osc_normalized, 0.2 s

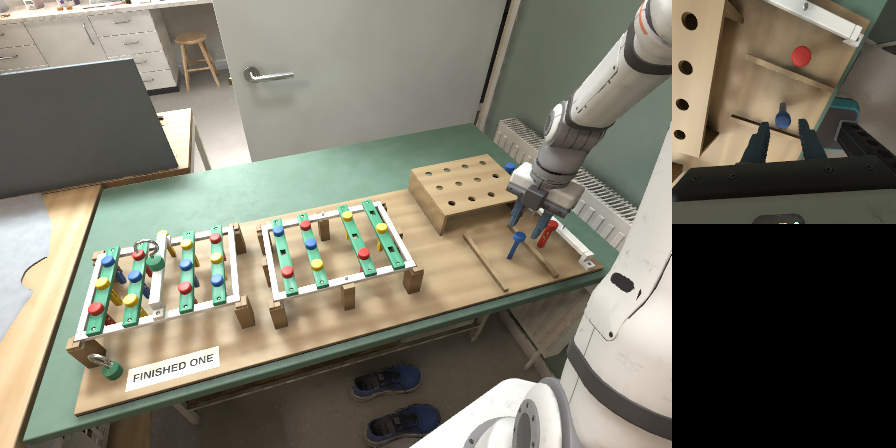R 361 -344 116, 0 0 -100, -98 -21 0, 36. Base. Camera 104 221 632, 63 -33 -70, -49 -87 -3

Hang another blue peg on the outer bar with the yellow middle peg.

[0.003, 0.005, -0.064, 0.000, 0.000, 0.000, 0.34, 0.000, 0.000, 0.000]
